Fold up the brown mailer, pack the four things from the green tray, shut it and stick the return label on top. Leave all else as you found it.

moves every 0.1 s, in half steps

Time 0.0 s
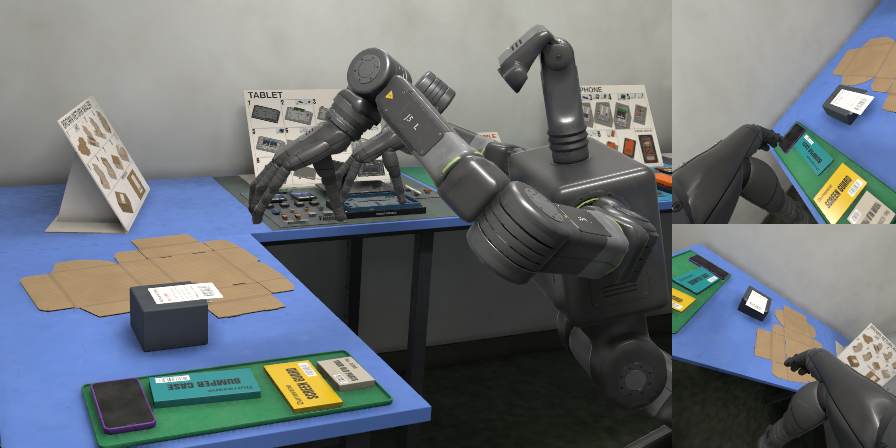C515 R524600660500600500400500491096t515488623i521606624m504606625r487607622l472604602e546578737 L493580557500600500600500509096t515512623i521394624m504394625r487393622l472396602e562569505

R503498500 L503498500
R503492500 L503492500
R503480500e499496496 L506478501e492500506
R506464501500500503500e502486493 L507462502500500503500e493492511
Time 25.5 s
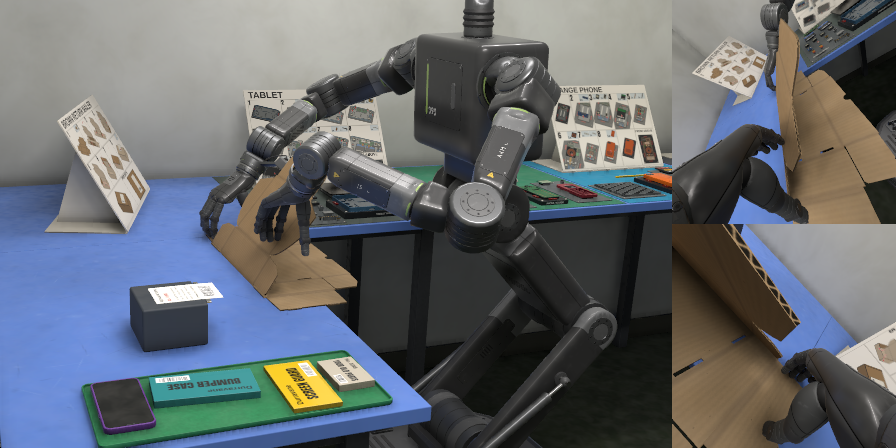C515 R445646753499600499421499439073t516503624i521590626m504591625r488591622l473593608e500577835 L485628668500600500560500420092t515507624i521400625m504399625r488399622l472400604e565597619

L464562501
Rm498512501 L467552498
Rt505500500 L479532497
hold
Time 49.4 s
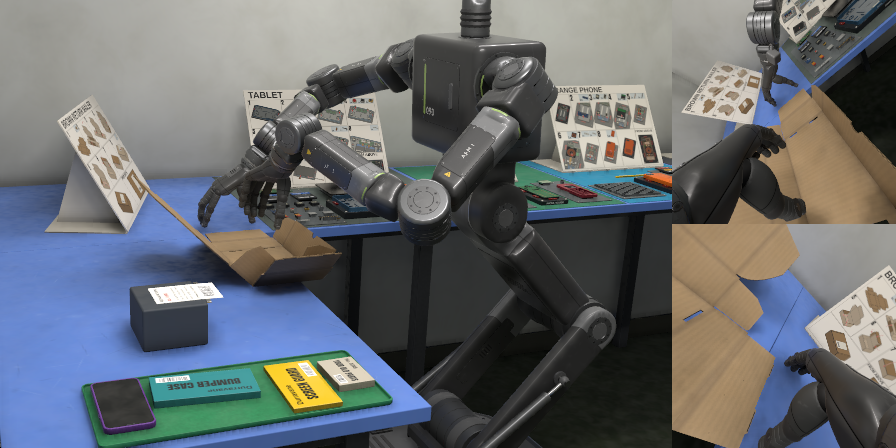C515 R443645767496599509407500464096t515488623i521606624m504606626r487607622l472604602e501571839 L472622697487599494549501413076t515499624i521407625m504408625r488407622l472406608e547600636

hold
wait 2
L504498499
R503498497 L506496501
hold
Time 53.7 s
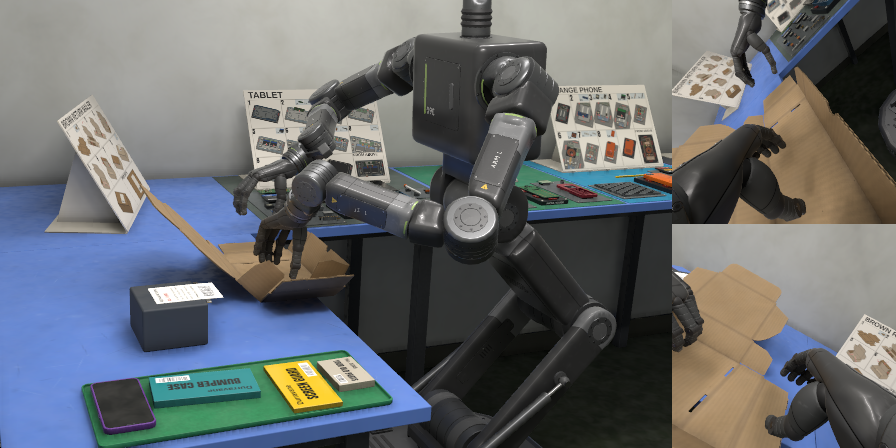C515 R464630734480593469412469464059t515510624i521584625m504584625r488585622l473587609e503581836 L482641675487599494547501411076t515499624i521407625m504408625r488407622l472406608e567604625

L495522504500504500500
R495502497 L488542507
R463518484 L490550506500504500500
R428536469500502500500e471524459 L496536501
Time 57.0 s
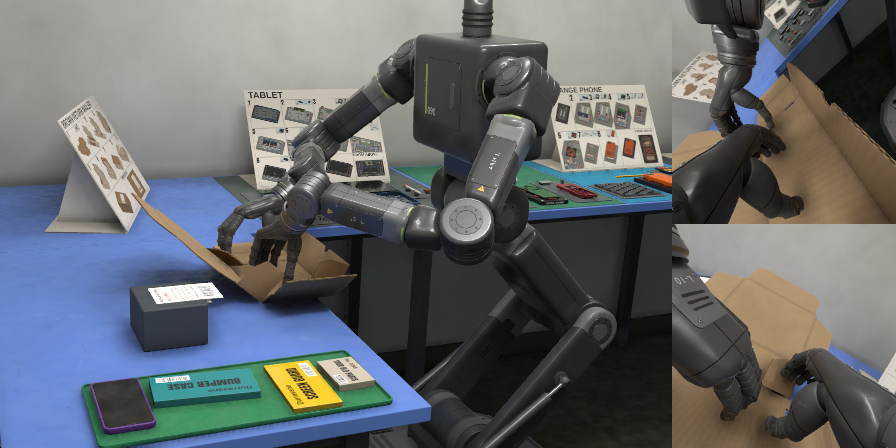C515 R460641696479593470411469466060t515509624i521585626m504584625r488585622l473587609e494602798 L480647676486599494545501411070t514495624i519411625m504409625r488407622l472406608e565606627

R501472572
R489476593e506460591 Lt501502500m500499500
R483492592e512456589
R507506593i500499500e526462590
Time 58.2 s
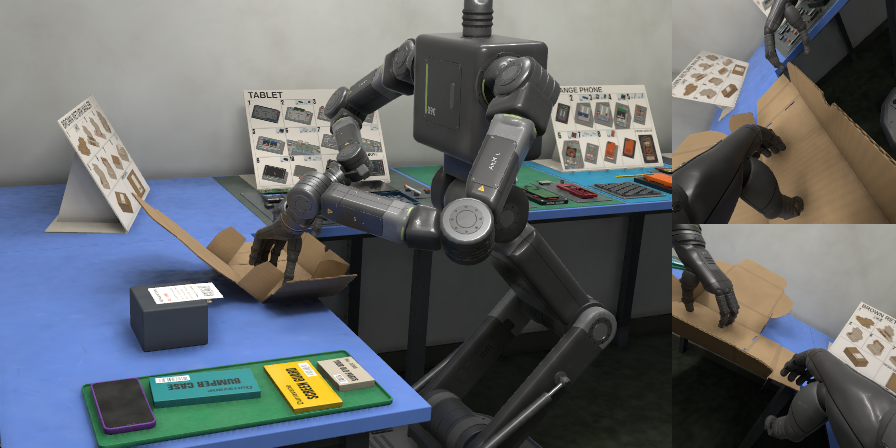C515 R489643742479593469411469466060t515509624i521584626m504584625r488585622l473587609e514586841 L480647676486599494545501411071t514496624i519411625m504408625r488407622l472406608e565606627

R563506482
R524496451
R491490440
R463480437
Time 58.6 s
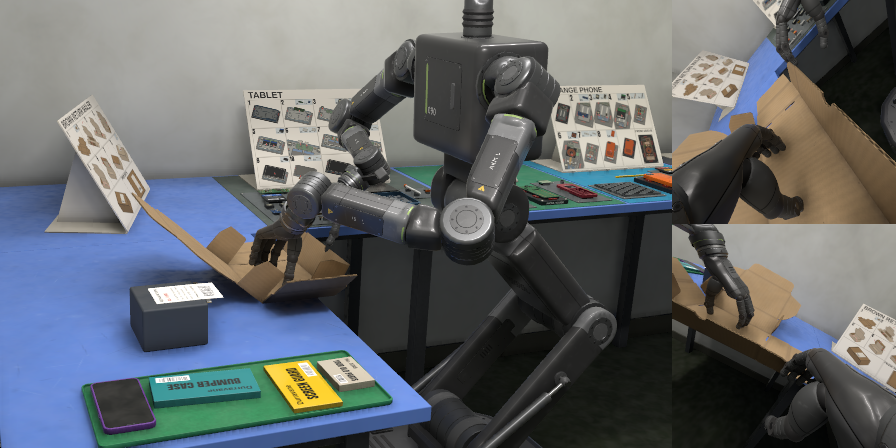C515 R496643736479593469411469466060t515509624i521584626m504584625r488585622l473587609e515594836 L480647676486599494545501411071t514496624i519411625m504408625r488407622l472406608e565606627

R456472441
R463474434e464530441
R481478427e469538432
R507490424e483548423
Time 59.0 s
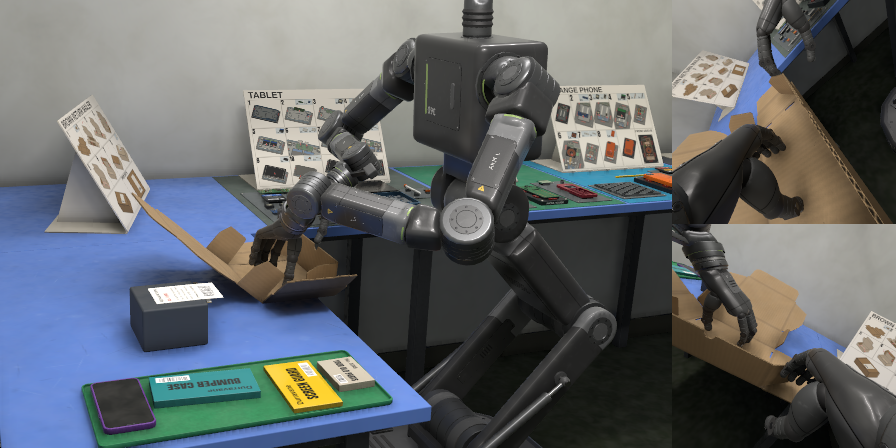C515 R490639725480593470411469466059t515509624i520582626m504584625r488585622l473587609e509601825 L480647676486599494545501411071t514496624i519411625m504408625r488407622l472406608e565606627

R528500427i501503500e497554424
R548512439
R554520455
R536516478i501500500
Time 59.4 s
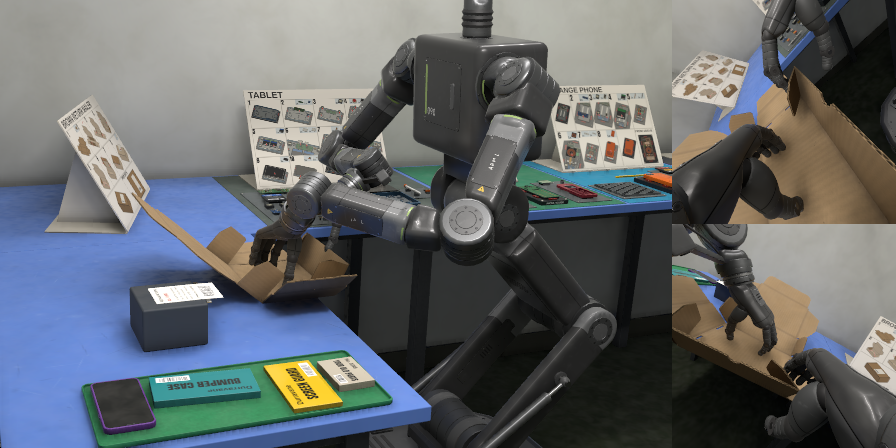C515 R497640712479593470411469466061t515509624i521586626m504584625r488585622l473587609e511611812 L480647676486599494545501411071t514496624i519411625m504408625r488407622l472406608e565606627

R514508491
Ri501499499
R499500498i501498499
hold
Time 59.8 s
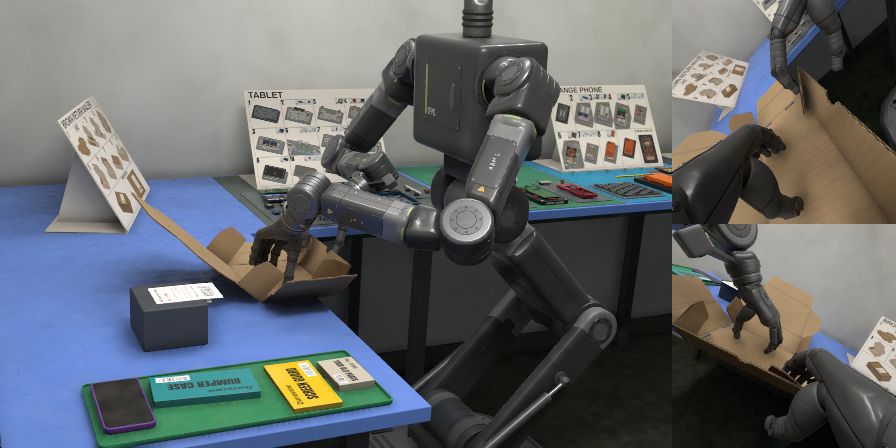C515 R499641711479593470411469466061t515509624i522586625m504584625r488585622l473587609e512612810 L480647676486599494545501411071t514495624i519411625m504408625r488407622l472406608e565606627

Ri500498500
hold
R488496507i499498501
R460486530
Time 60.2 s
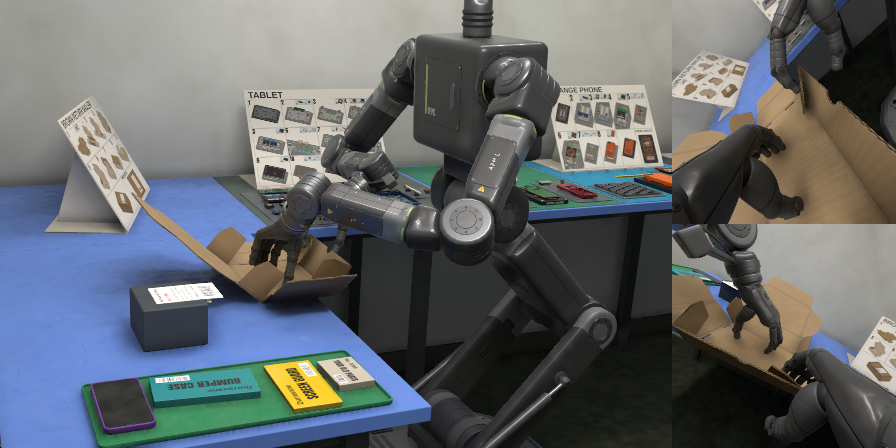C515 R499640711480593470411469466061t515509624i522585625m504584625r488585622l473587609e512612811 L480647676486599494545501411071t514495624i519411625m504408625r488407622l472406608e565606627

R440478556i499498501e475442567
R446482579499500498500e483426589
R459486591493502495500i500501500e502414605
R464486603484506487500i500501500e515392618
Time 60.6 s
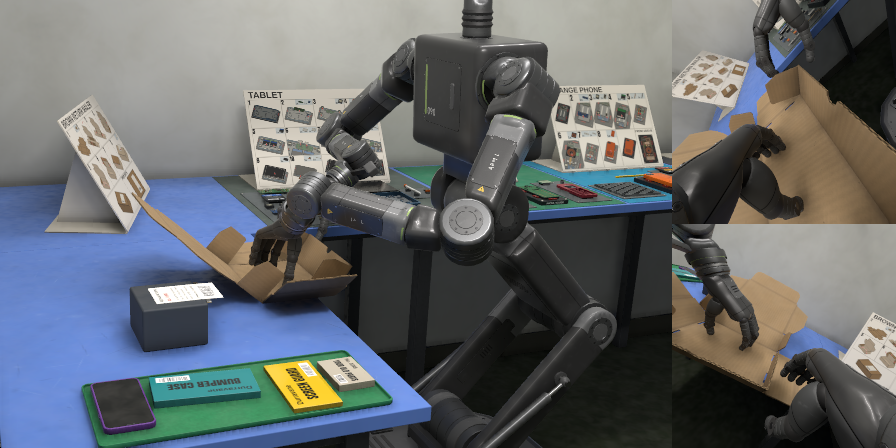C515 R489637725481593468411470467060t515509624i521583626m504584625r488585622l473587609e509598827 L480647676486599494545501411071t514496624i519411625m504408625r488407622l472406608e565606627

R459486604477508482500
R455502605475510479500
R455524600478508480500
R453544594480508483500
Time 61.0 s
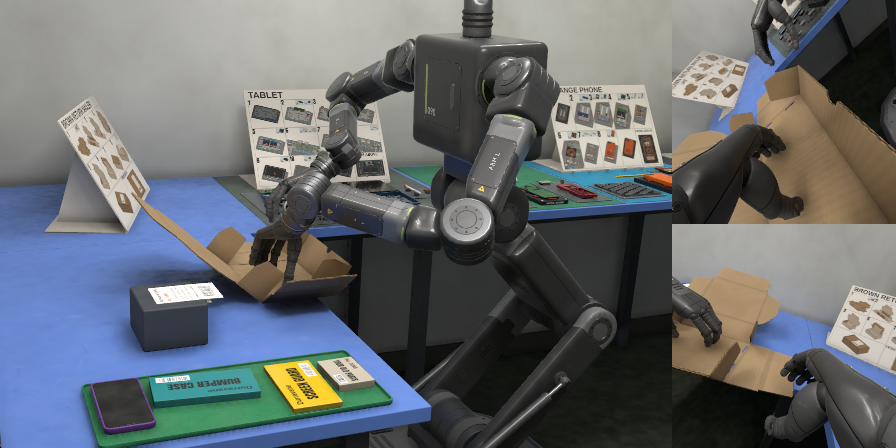C515 R481637746490589455406477476060t515509624i521584626m504584625r488585622l473587609e514574847 L480647676486599494545501411071t514496624i519411625m504408625r488407622l472406608e565606627

R462560576483506486500
R478574542490504491500
R494574508
R505558478
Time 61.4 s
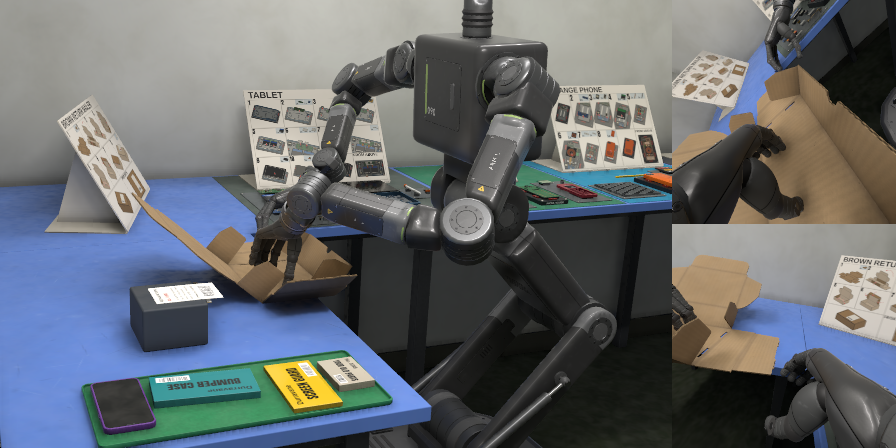C515 R476650755495585447404482480060t515509624i521584626m504584625r488585622l474588609e517573850 L480647676486599494545501411071t514496624i519411625m504408625r488407622l472406608e565606627

R507530471502502499500
R504492471l496498501e488512489
R497450474e482482497
R494420468503500500500
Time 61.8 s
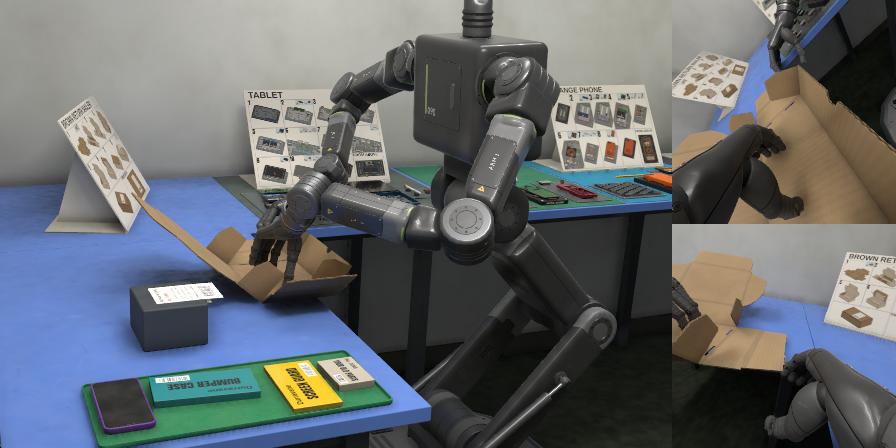C515 R477650751494585448403482481060t515509624i520584626m504584625r488585622l472587609e516576848 L480647676486599494545501411071t514496624i519411625m504408625r488407622l472406608e565606627

R498408457508502501500l501500500
R504406442514502501500l501501500
R511408429518502503500i501501499
R519416417519502505500i502503499
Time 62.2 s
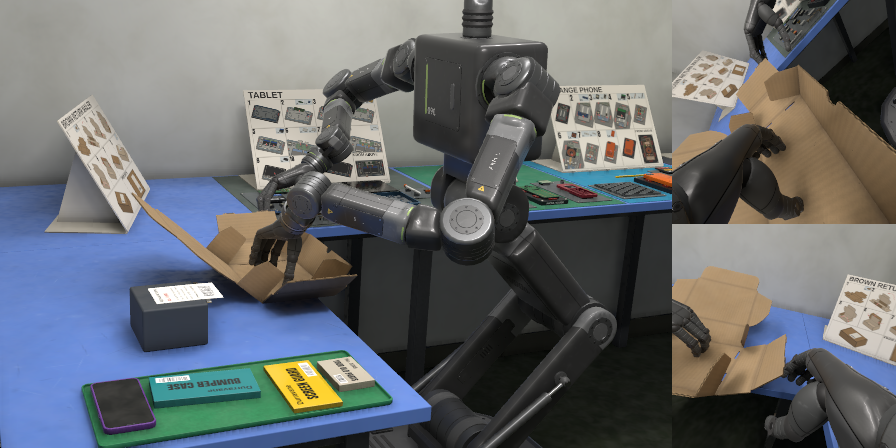C515 R478632741492589455403483482059t515509624i520583626m504584625r488585622l473587609e510576844 L480647676486599494545501411071t514496624i519411625m504408625r488407622l472406608e565606627

R528430409521502503500e435580403
R534446404521502503500i501502500e431588373
R534462404521502503500e434584355
R532478411517500502500
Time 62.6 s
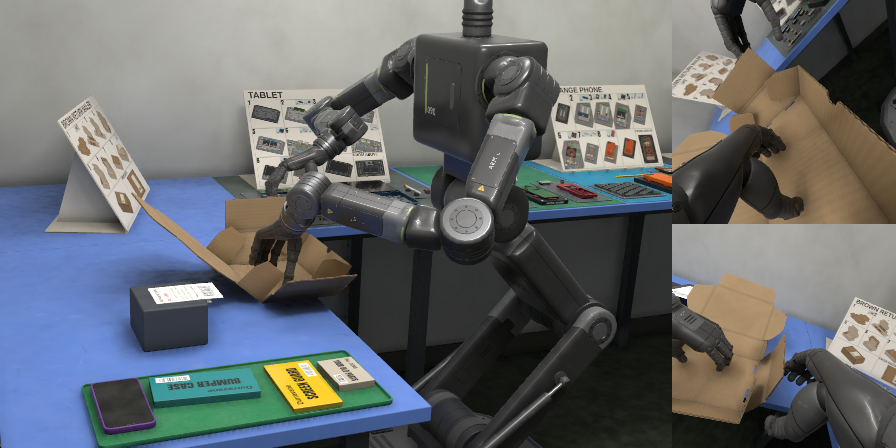C515 R484621725489594467403482482060t515509624i521585625m504584625r488585622l473587609e498593821 L480647676486599494545501411071t514496624i519411625m504408625r488407622l472406608e565606627

R525490430511500501500
R512496459506500501500
R503498485503500500500i500500501
hold
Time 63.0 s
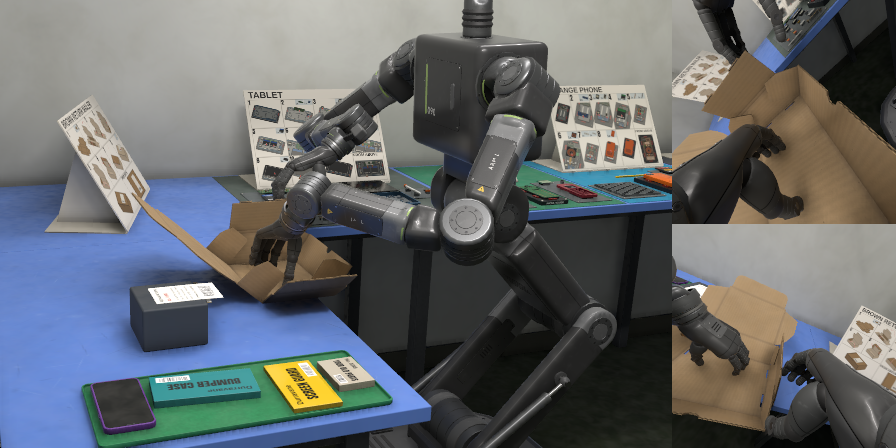C515 R487619716488595473403483481060t515509624i521585625m504584625r488585622l473587609e494599807 L480647676486599494545501411071t514496624i519411625m504408625r488407622l472406608e565606627

R499500498
hold
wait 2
R499502496
Ri500499499
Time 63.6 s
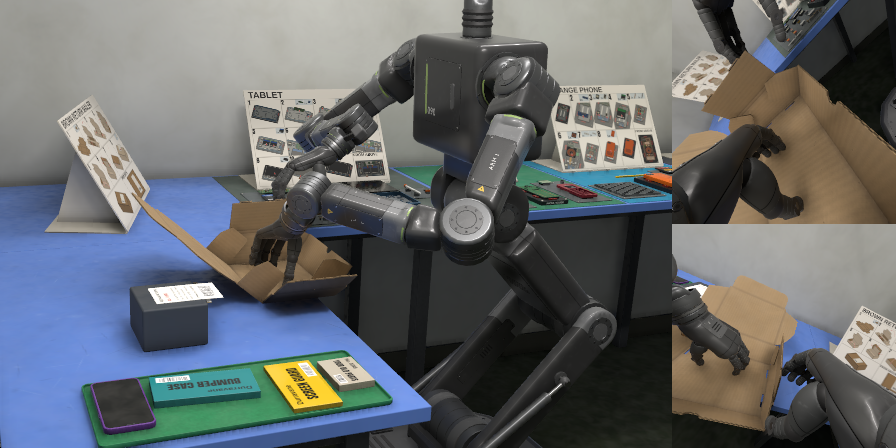C515 R488619716488595473403483481060t515509624i521585626m504584625r488585622l473587609e494599806 L480647676486599494545501411071t514496624i519411625m504408625r488407622l472406608e565606627

hold
hold
hold
R476464502
R453432513500498500500t500498500i500502500m500503500r500503500l500502500
